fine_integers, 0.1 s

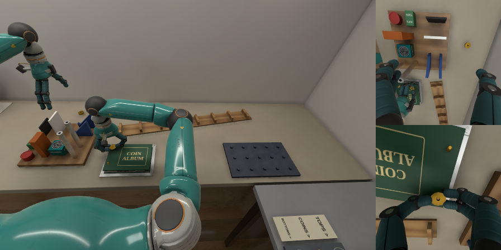R 466 38 36, 0 -1 -100, -24 97 -1, 19, tips 0 -20 129, 12 17 130, -12 16 130. L 608 261 219, 0 0 -100, 100 0 0, 126, tips 0 83 140, 12 -82 142, -12 -82 142. Base. Camera -32 -229 651, 72 -9 -68, -6 -100 6
46605,3796,3638,3827,-31157,106,1905,0,-1967,12876,1152,1676,13022,-1152,1621,13018,60778,26123,21906,-22223,-22161,42,12610,0,8304,14033,1152,-8228,14151,-1152,-8171,14183,0,0,0

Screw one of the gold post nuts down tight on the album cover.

46677,3865,3540,2955,-31238,76,2125,0,-2121,12875,1151,1877,13020,-1151,1773,13016,60788,26125,21895,-22222,-22160,45,12578,0,8295,14039,1151,-8239,14158,-1152,-8126,14215,8,-16,-2
